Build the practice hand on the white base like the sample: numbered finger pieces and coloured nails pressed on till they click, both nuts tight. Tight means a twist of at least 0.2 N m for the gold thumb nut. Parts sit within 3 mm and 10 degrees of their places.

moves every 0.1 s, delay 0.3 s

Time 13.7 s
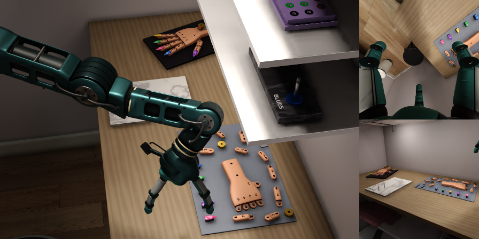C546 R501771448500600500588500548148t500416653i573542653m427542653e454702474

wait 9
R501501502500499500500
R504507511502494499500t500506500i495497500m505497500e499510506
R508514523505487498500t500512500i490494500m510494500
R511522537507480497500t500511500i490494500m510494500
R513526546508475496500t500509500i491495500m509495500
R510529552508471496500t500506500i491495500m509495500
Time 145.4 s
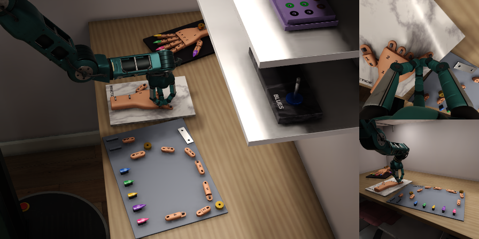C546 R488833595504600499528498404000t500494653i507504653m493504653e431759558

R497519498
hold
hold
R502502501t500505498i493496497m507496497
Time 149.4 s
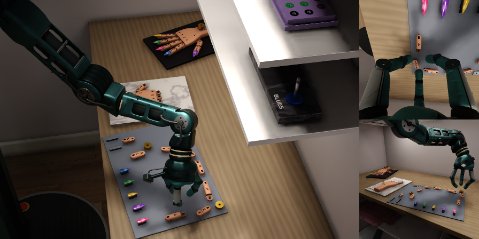C546 R503817481503600501520499598035t500474652i522513653m478513652e444747522

R500523500e499523500
R500525500e500522500
R500524500e500521500
R500519500e499522500
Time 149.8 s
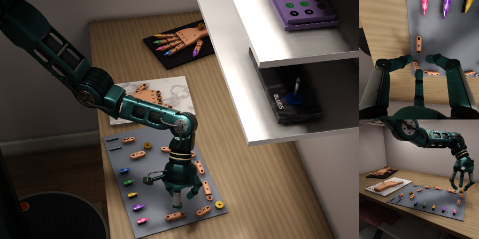C546 R503822481503600501520499598035t500474652i522513653m478513652e444753521

R501511500e499517500
R500503500e499507500
hold
hold
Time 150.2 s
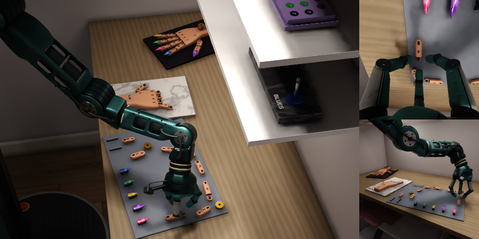C546 R503832481503600501520499598035t500474652i522513653m478513652e444762521

hold
hold
R500506500
R500511500
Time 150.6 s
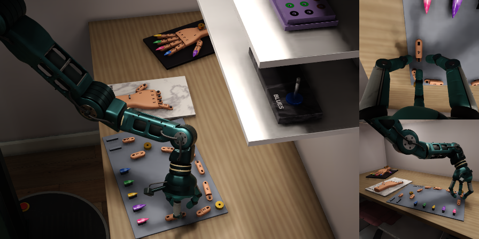C546 R503832481503600501520499598035t500474652i522513653m478513652e444762522

R500513500500500499500
R501512499
R500509499
R500506500
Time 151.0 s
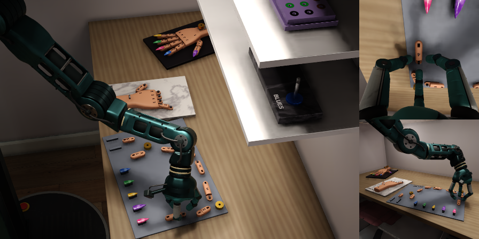C546 R503836481503600501520498598035t500474652i522513653m478513652e445761521

hold
hold
hold
Rt500505500i495497500m504498500
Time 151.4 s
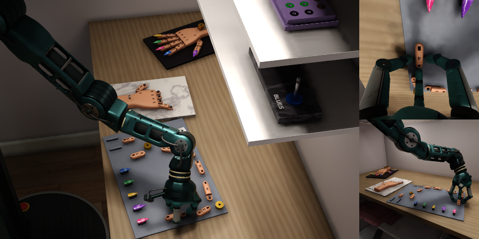C546 R503839481503600501520498598035t500474652i522513653m478513652e446760521

R500501500
Rm504498500
Rt500505500i495497500m504497500
Ri495497500m499500500
Rt500505500i495497500m499501500
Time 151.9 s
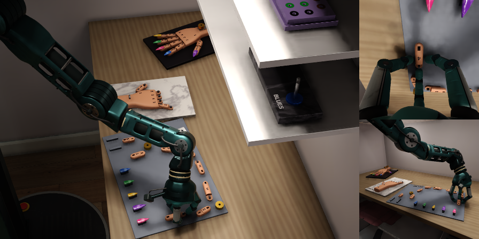C546 R503839481504600501520498598027t500479652i518511653m481511653e446760521

Rt500501500i498499499m503499499
Rt500504498i494496496m508496497
hold
Rt500506498i493496497
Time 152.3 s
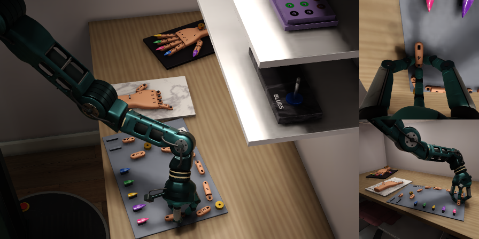C546 R503839481504600501520498598022t500482653i515509654m481511653e446760521

R500498500i493496497m505497499
R500494500t500506497i492495496m503498499
R500488500i492495496
R500484500i494495497m503498499
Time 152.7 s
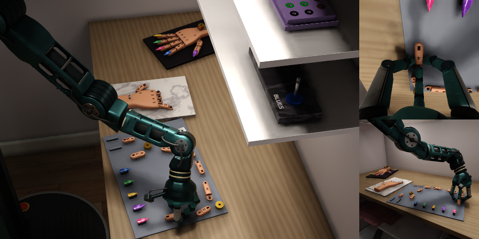C546 R503839481504600501520498598018t500482653i515508652m486508651e446760521

R500485500t500504498i495496497m502499499
Ri495495497
Ri495495497
Ri495495497
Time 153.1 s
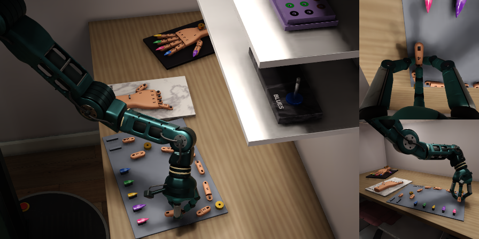C546 R503833481504600501520498598018t500482652i515508653m485508652e444762521

Ri495495497
R499493503i495495497
R499482509i495495497
R499477524500501499500i495495497m501499499
R497480542500503497500t500505498i495494497
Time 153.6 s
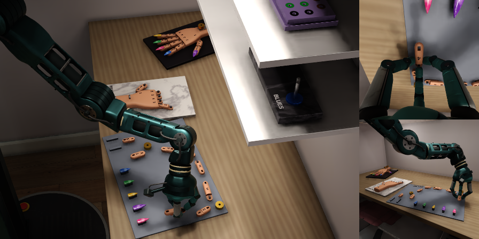C546 R503832481503600501520498598018t500482652i515508652m485509652e443763522

R495488556500505496500t500506498i494494497m502498499
R495495561500505497500i494493496m503498499
R495499563501505497500i493493496m504497499
R495501563501505496500i493493496m503497499
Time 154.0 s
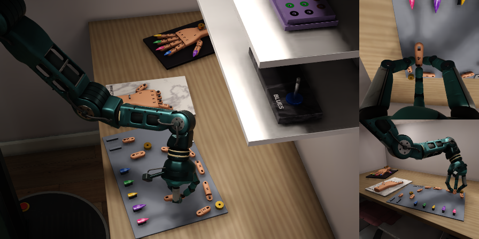C546 R502824494507600501523498597018t500482652i515508652m485509651e438770531

R495501562501505496500i494493496
R496501563501504496500i494493496m503498499
R496500563501504494500i494493496
R495500563502505491500i494493496
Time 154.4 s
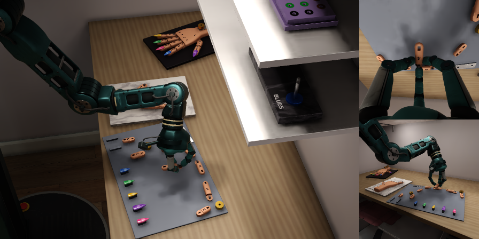C546 R501823522513599500530496595018t500482652i514508652m485509652e433775543

R494501562503505488500i494493496
R494501561505504485500i494493497m502498499
R494500561506504485500i494493497m502498499
R494500561507504488500i494493496m502498499
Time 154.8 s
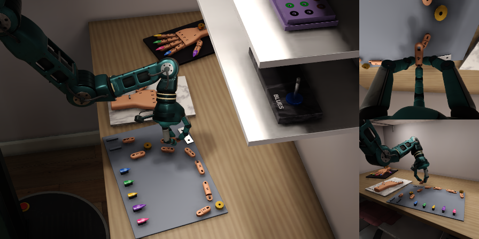C546 R499823546522598499535493593018t500482652i514508652m485509652e429777551

R495501561507504491500i494493496m502498499
R496503562507504494500i494493496m502498499
R497509557504504500500i494493496m502498499
R498518547500504507500i494493496m502498499
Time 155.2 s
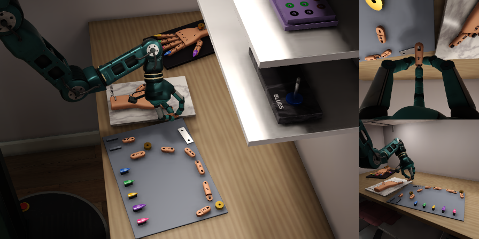C546 R498823573542591504538478590018t500482652i514508653m485509652e421779559

R500521533497502511500i494493496m502498499
R501516515495501512500i494493496m502498499
R500508503495500511500i494493496m502498499
Ri494493496m502498499
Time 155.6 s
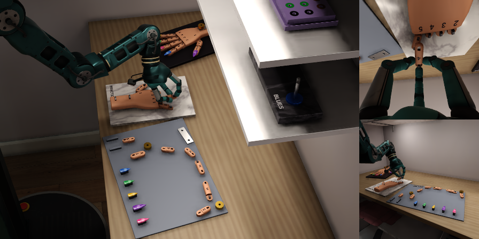C546 R496829599541591504545476586018t500482652i514508652m485509652e429770574

Ri494493496m502497499
R500500499500500500500i494493496m502497499
Ri494493496m502497499
Ri494493496m502497499
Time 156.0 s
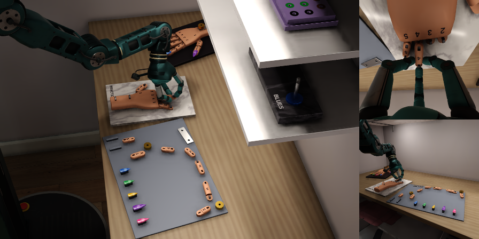C546 R496832601530595499547486587018t500482652i514508652m485509652e434765578

Ri494493497m502497499
Ri494493497m502497499
Ri494493496m502497499
R499500500i494493496m502497499
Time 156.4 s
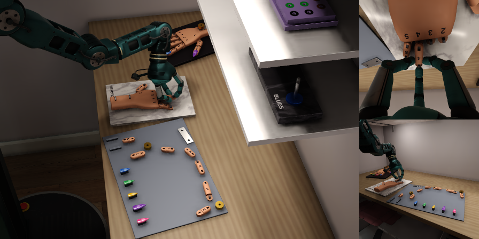C546 R496832601530595499547486587018t500482652i514508652m485509652e435764578

R499500500500501500500i494493496m502497499
R499501499i494493496m502497499
R500502499i494493496m502497499
R500503500i494493496m502497499
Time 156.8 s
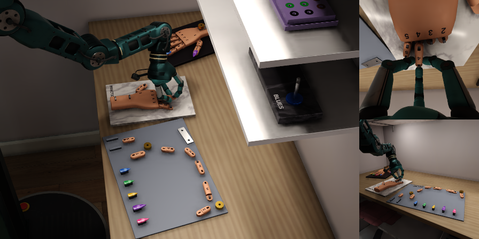C546 R496832601530595499547486587018t500482652i514508653m485509652e435765578

R500503500i494493496m502497499
R500503500i494493496m502497499
R500503500i494493496m502497499
R500503500i494493496m502497498
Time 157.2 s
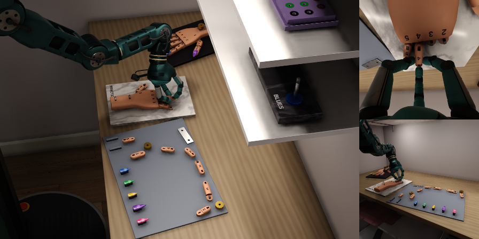C546 R496833601530595499548486587018t500482652i514508653m485509652e435764578

Ri494493496m502497498
Ri494493497m502497499
Ri494493496m502497499
Ri494493496m502497499
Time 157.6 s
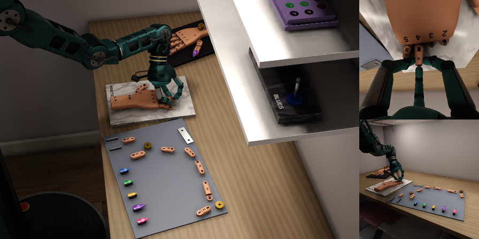C546 R496834601530595499548486587018t500482652i514508652m485509652e435764578

Ri494493496m502497498
Ri494493497m502497499
Rt500503498i497496498m501498499
Rt500501500i500499500m500500501
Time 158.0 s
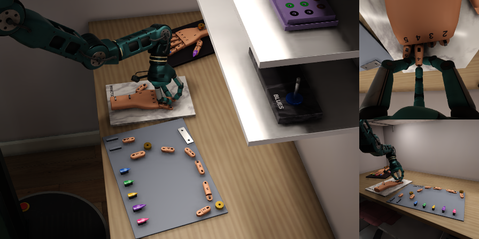C546 R496834601530595499548486587018t500482652i514508652m485509652e435764578

Rt500499500i501500500m499500500
Rt500498500i501501500m498501500
Rt500498500i502501500
hold
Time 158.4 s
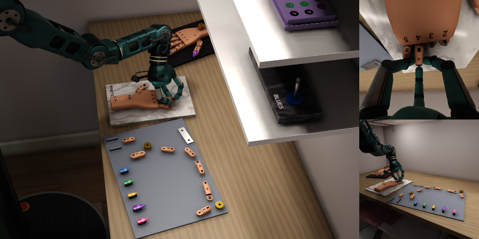C546 R496834601530595499548486587020t500482653i515509653m484509653e435764578

Rt500498500i501500499
hold
R500498500t500498500
R500494500
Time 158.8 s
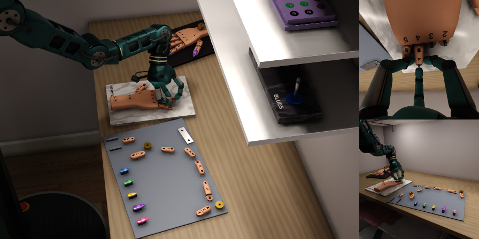C546 R496834601530595499548486587023t500481652i517510653m483510652e435764578

R500491500i501501500
R500491500t500501500
R500493500t500501500
R499496500501500498500
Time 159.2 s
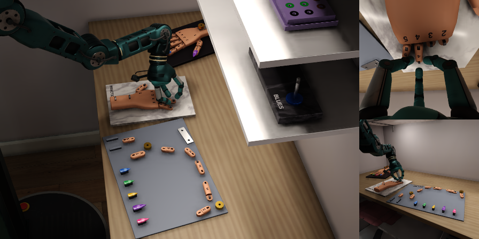C546 R496833601530595499548486587024t500479652i517510652m483510652e434765578

R498499500503500496500t500504500i497498500m504498500
R495500499505500495500t500504500
R492500499507499496500t500504500m504498500
R489501498508499496500t500504500i496498500m504498500
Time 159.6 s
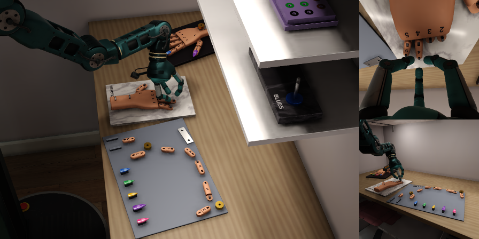C546 R496830601532595500547484587024t500480652i518510652m483510652e432767577

R487502498508499497500t500504500m504498500
R486502499508498499500t500504500i496498500m504498500
R489502500506498501500t500504500i496498500m504497500
R492504500504499502500t500504500i496498500m504497500
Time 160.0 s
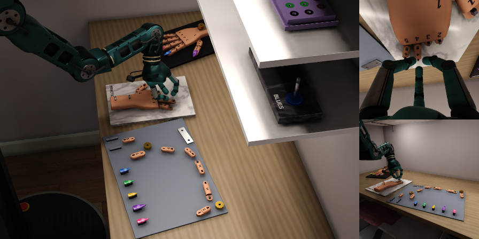C546 R492831601538592510545472585014t500485652i514508652m487507653e424775570

R495504500502500502500t500504500i496498500m505497500
Rt500504500i496498500m505497500
Rt500505500i496498500
R500500500i496497500
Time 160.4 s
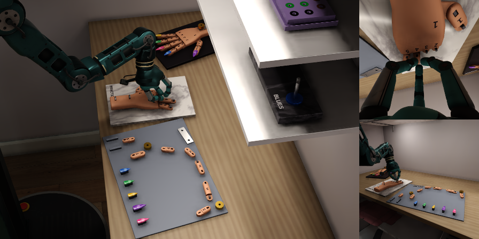C546 R487832601536591519544466583004t500490652i510506652m492505653e420778567

Rt500503498i496498498m506497497
R500501499t500505497i494496496m508496495
R499502498
R498503497i494497497m507496496
